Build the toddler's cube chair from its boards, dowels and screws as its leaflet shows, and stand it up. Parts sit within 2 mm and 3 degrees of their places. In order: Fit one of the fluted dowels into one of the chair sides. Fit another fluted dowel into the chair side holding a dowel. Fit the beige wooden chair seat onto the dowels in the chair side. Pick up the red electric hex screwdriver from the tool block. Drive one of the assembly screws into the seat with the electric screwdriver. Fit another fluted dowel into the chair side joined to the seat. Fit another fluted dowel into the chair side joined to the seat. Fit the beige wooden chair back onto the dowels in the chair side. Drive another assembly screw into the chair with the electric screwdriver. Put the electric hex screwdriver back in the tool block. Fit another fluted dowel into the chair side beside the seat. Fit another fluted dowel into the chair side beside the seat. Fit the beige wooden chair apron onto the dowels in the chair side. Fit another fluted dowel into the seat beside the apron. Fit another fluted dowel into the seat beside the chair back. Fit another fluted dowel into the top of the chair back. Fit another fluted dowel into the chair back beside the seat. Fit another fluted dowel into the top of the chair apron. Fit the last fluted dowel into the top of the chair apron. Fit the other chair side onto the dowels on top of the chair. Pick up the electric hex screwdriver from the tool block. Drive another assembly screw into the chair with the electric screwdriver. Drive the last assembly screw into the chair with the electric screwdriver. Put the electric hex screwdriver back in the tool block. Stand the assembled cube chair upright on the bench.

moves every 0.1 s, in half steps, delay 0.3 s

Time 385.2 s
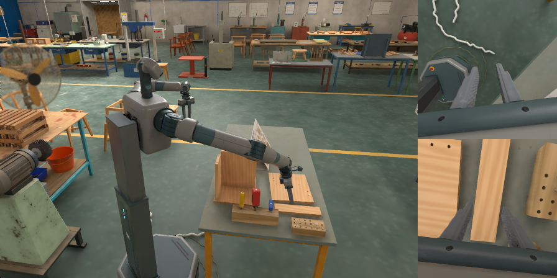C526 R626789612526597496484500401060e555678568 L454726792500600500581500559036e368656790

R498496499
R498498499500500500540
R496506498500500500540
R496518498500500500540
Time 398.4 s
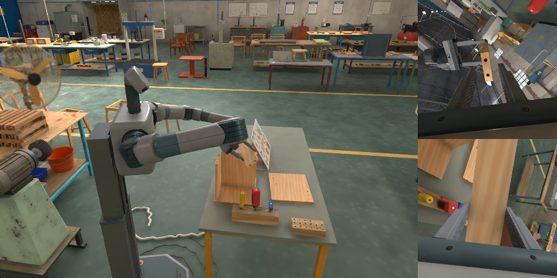C526 R554701599565568532570429508070e521620500 L548701650511500401571570507045e457685724

R497498496
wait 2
L498498486
L499496475
L502496454
L505496435500502500500
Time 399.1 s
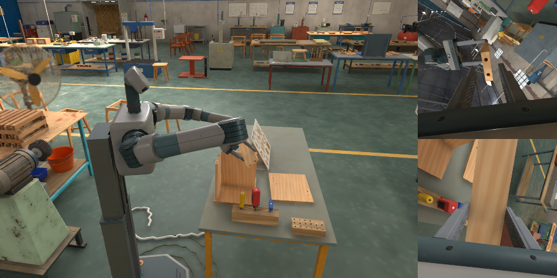C526 R554702599565568532570429508070e521620500 L548701650511500401571570507045e457685724

L505496417
L507496404
L509496401
L508498398
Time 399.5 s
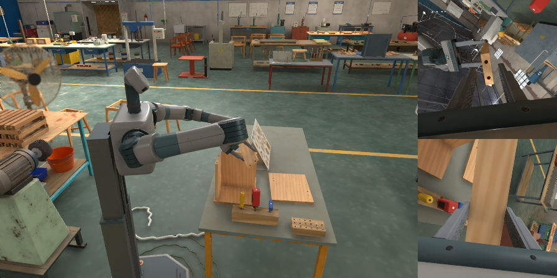C526 R554702599565568532570429508070e521620500 L549701644510500401571570507045e458686723

L508498403
L504498410
L505498430
L502498449
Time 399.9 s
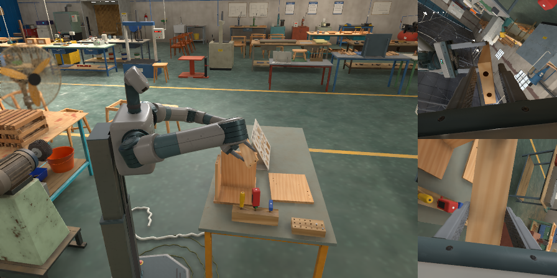C526 R554702599565568532570429508070e521620500 L551701627510500400571570507045e463688719

L501498471
hold
hold
hold
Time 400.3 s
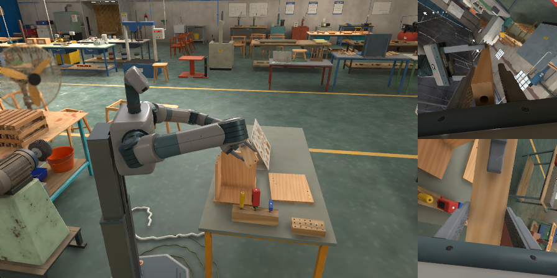C526 R554702599565568532570429508070e521620500 L552701615510500400571571507045e467690715

L496496498500500500460
L496496498500500500460
L496498498500500500460
L497498496500500500482
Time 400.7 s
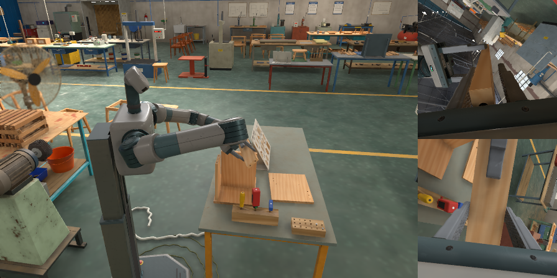C526 R554702599565568532570429508070e521620500 L552701613510500400571571507045e468690715

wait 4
R496496498500500500520
hold
hold
R497500496
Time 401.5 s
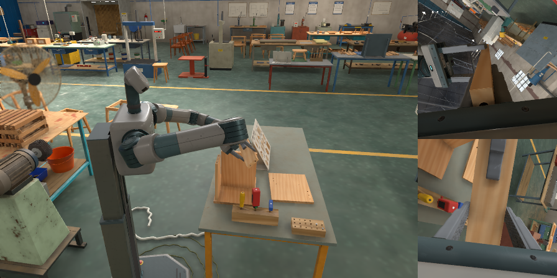C526 R554702599565569532570429508070e521620500 L552701613510500400570571507017e468690715

R494494495
R485486490
R468466483
R447446472
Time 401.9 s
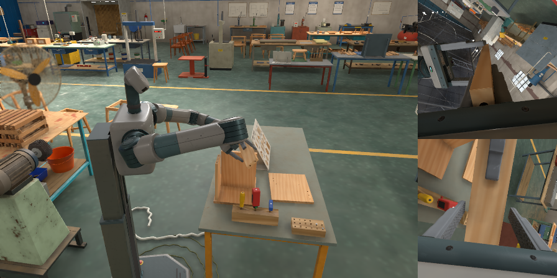C526 R554701599565569532570429508090e521620501 L552701613510500400570571507017e468690715

R435436453501504503500
R431436428503512508500
R441454402504524518500
R456476376504536527500
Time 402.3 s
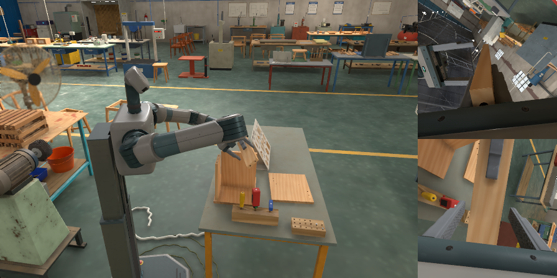C526 R548696596565568532570429508090e520616499 L552701613510500400570571507017e468690715

R471496361506546532500 L499490497
R476506355507550535500e457492396 L499476497
R475508352507552535500 L497450496
R473506353506552537500 L496420498
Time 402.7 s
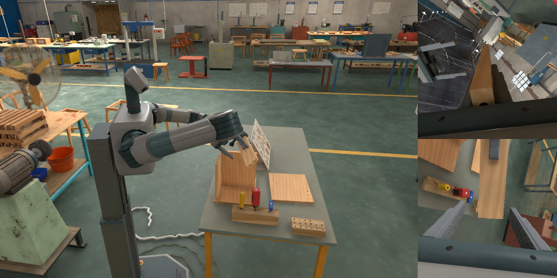C526 R539688580562574525577437495090e514608487 L552701613510500400570571507017e468690715

R470506354506552537500 L498398508506504497500
R470506354506550537500e435518390 L504392527518510491500
R472508355504550536500e433522391 L514412552532518485500
R472508355505550534500e429528398 L522452579547526479500
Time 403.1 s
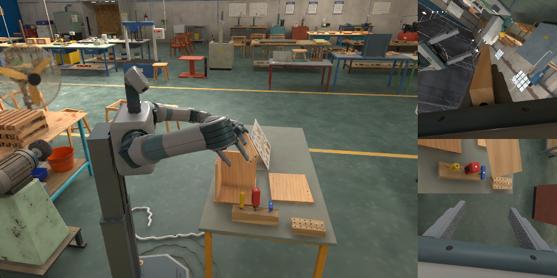C526 R535690555551585512583454469090e506608468 L552693613510500400570571507017e468687716

R473506357507552535500e427538401 L529486601557532473500
R472506359506552537500e426540408 L533508614563534470500
R471504361506552537500e425542414 L535514619566536469500
R469504360504550536500e426546421 L534514621568536470500
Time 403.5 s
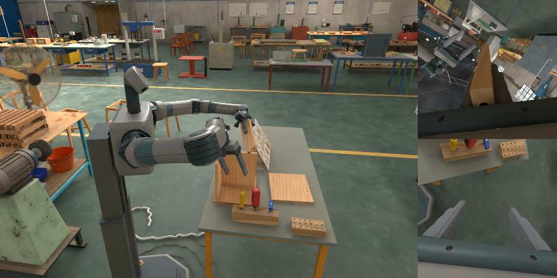C526 R531691531535594502578473444090e494611449 L555680623499520402578562512017e473671717

R470502367506548532500e430544435 L536512622567536471500
R471502382505542530500 L535512624568536470500
R476502407503534524500 L537510625568536470500
R484500435501524516500 L539510628568536470500
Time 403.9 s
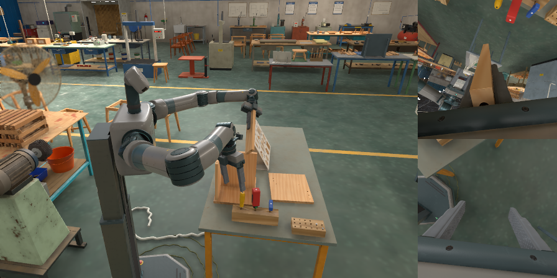C526 R526692507514599499561490422090e480619433 L561682643487556418590541514017e484655710

R491498461499516511500 L540508631568536470500
L541506634568536470500
L542512632567536471500
R496498500 L541524629567536471500
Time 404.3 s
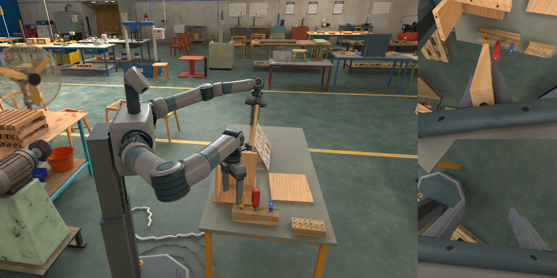C526 R523692492501600501546500411090e470625425 L569684664486585449598520506017e493641699

L535552606555530477500
L523588573536520483500
L510618537518512491500
L501636516
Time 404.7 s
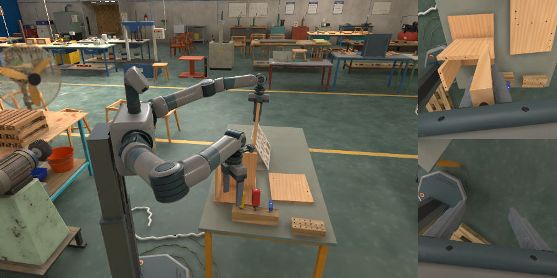C526 R523692490499600500544500410090e469626424 L576687686495599488599504490017e495633694

L497640505
L497638501e509566496
L496636500
L496634500
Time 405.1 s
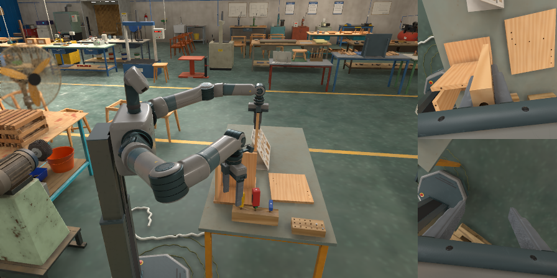C526 R522692490499600500544500410090e469626424 L579707693500600500599500483017e493640698

L495634497
L494634495
L486616475
L471586442
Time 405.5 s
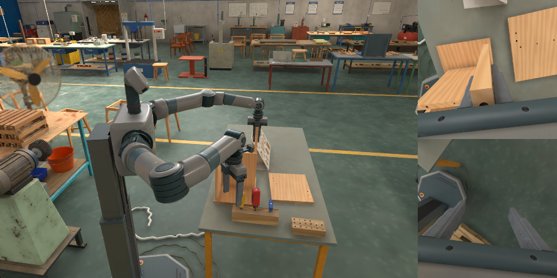C526 R522692490499600500544500410090e469626424 L579731693500600500599500483017e494651698

L467562429
L470556441
L481554468
L491550486
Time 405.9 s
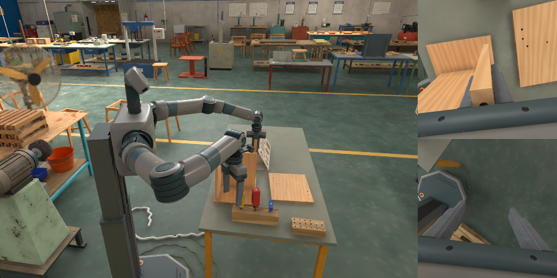C526 R523692491499600500544500410090e469626424 L577751687500600500599500483017e494662697

L497536496
hold
hold
hold
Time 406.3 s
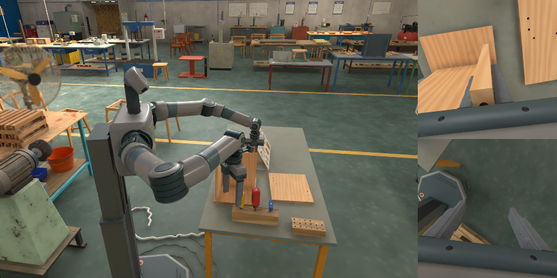C526 R522692490499600500544500410090e469626424 L574760682500600500599500483017e493666697

hold
hold
hold
L497498501
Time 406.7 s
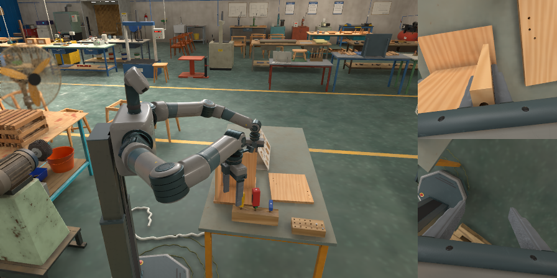C526 R522692490499600500544500410090e469626424 L574762681500600500599500483017e494668696

L496498503
R496498503 L495498504
hold
hold
hold
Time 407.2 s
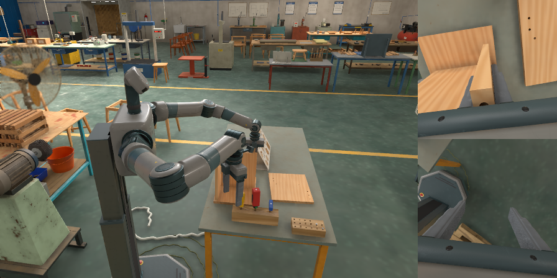C526 R523692490499600500544500410090e469626424 L574762682500600500599500483017e494668696

hold
L498502499
R497498501 L499510497501498498500
L499516497
L498518499
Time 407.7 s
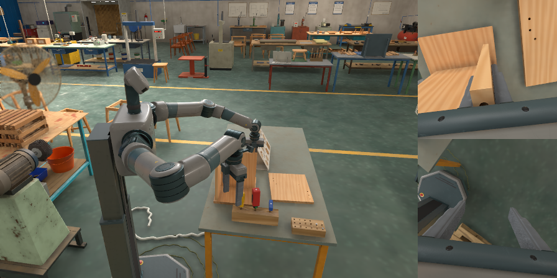C526 R522692491499600500544500410090e469626424 L574762682500600500599500483017e494668697

L498518499
L497522501
L497530501
L497542501
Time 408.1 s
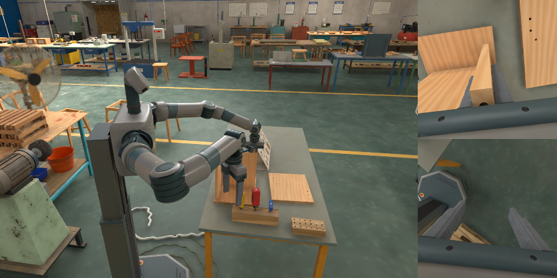C526 R523692491499600500544500410090e469626424 L574765682500600500599500484017e494669696

L499552502
L499562502
L498570504
L496580503
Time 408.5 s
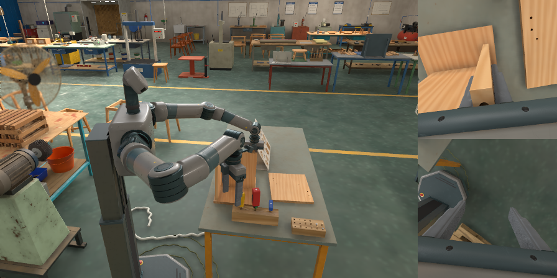C526 R522692490500600500544500410090e469626424 L574766681500600500599500483017e495671694

L496584503
L496586503
L496584503
hold
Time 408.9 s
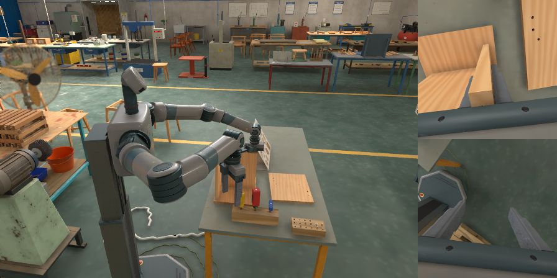C526 R521692490500600500544500410090e470626425 L574769682500600500599500483017e496674691

R512502508 L508508506499500502500
hold
hold
hold
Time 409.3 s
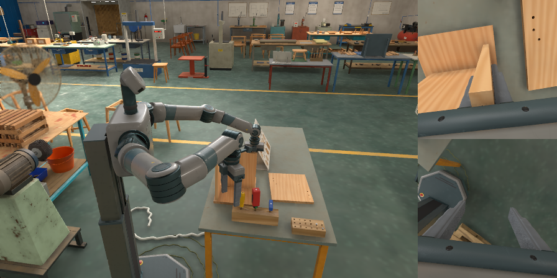C526 R521692490500600500544500410090e470626425 L574770682500600500599500483017e497675689

hold
hold
L495506502
L495504502
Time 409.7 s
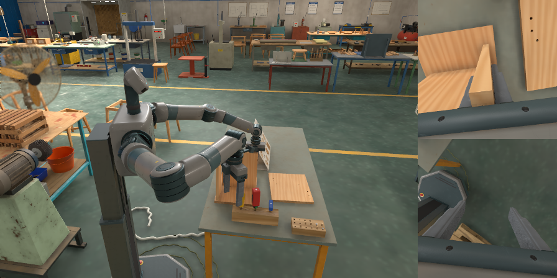C526 R523693491499600500544500410090e470626425 L576770682499600500599501483017e496674691

L493502501
L493500501
hold
L489500499
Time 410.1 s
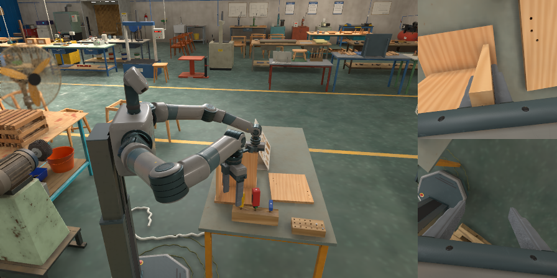C526 R522693490499600500544500410090e469626424 L576770682500600500599500483017e496674691

L487500500
L483500498
L481502497499498502524
L481502497
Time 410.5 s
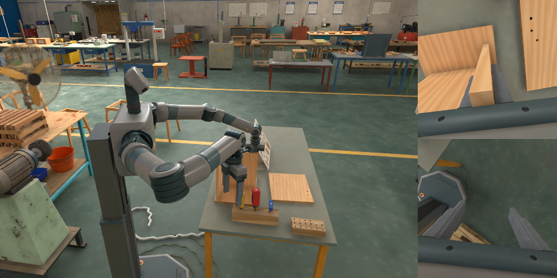C526 R523693491499600500544500410090e469626424 L576770682500600500599500483017e495673692

hold
hold
hold
L497492501
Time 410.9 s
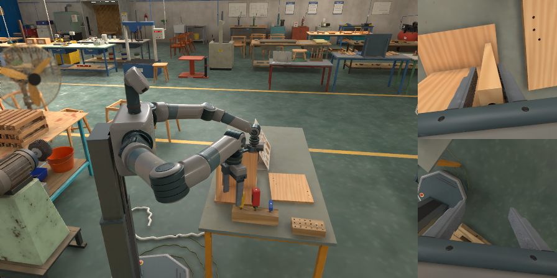C526 R522692491499600500544500410090e469626424 L574770682500600500599500484041e494673695

L497478501
L497448501
L497418501
L497392501
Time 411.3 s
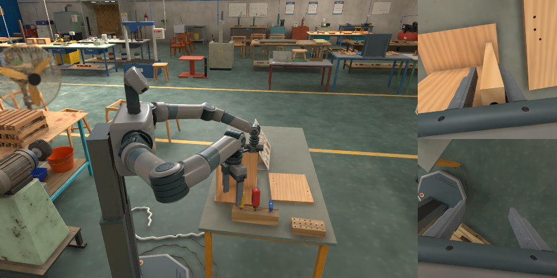C526 R523693491499600500544500410090e469626424 L573769682499600500599500484041e494673694

L496378500
L498372499500500500500
L496370500
L475378505
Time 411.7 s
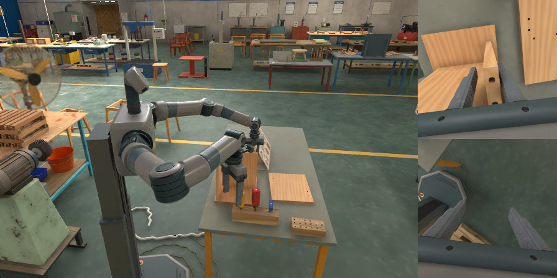C526 R522693491499600500544500410090e469626424 L573756682500600500599500484041e493666698

L450388510
L422402516
L407412519
L397418521e427452566
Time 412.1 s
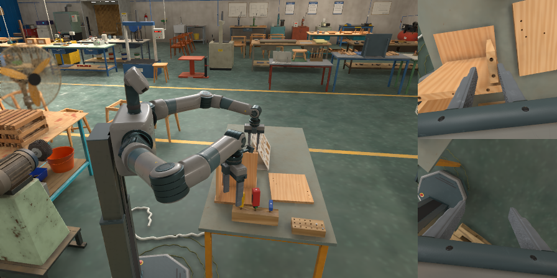C526 R523693491499600500544500410090e469626424 L572734682500600500599500484041e491655703

L396420523
L395420520
L397420521
L397420521
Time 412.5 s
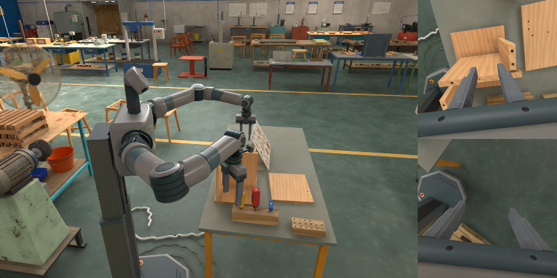C526 R522692491499600500544500410090e469626424 L557719685501600500599499484041e479646715

L397420521
L400424518
L410432517
L430446513
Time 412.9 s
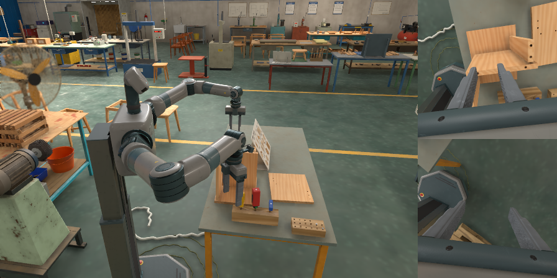C526 R522693491499600500544500410090e469626424 L540705689501600500599499484041e464640725

L451464508
L473480504
L487492500
hold
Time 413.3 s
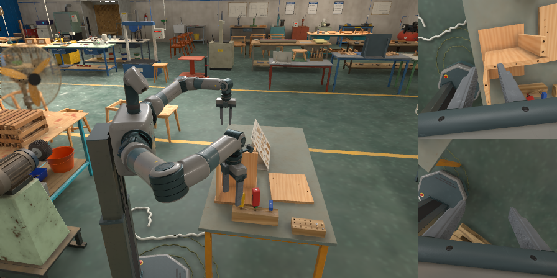C526 R522692491499600500544500410090e469626424 L526694692501600500599499484041e452637732

L496498500
hold
hold
hold
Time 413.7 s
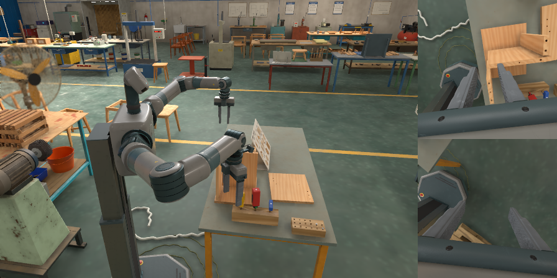C526 R523693491499600500544500410090e469626424 L524693692500600500599500484041e449636733

hold
B500500505
B499500515
B499499527
B499498538
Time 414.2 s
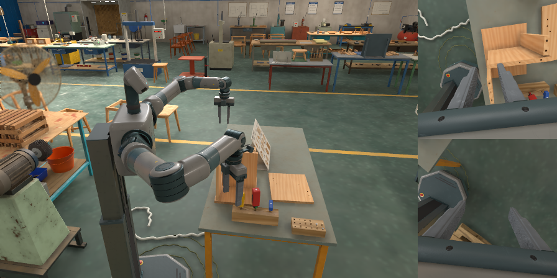C526 R522693491499600500544500410090e469626424 L523693692500600500599500484041e449636733

B499498548
B499498558
B499498566
B498497572
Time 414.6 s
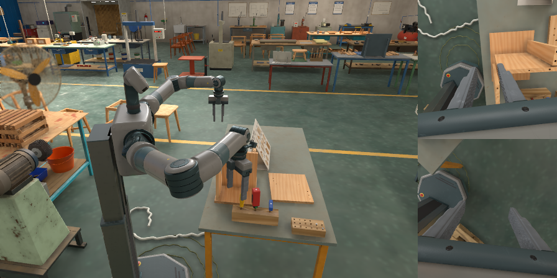C526 R529693502499600500552500414090e480626429 L512693702499600500600501493041e437636736

B498497576
B498497580
B498497581
B498497580
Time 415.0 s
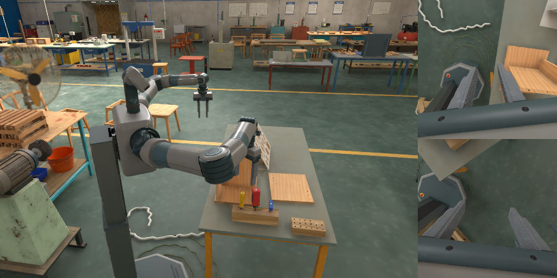C526 R540693529499600500568500426090e505626447 L484693722500600500599501513041e406636739

B498498577
B498498573
B499498567
B499497560
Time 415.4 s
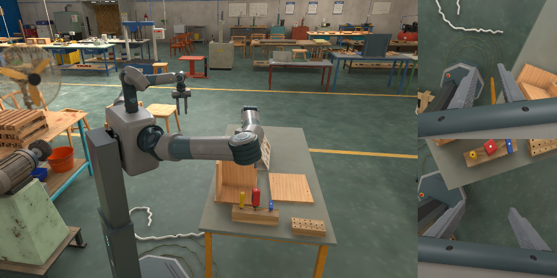C526 R546693562499600499583500444090e531626474 L446693737500600500594500535041e366636736

B499498551
B499498541
B499499529
B499500517
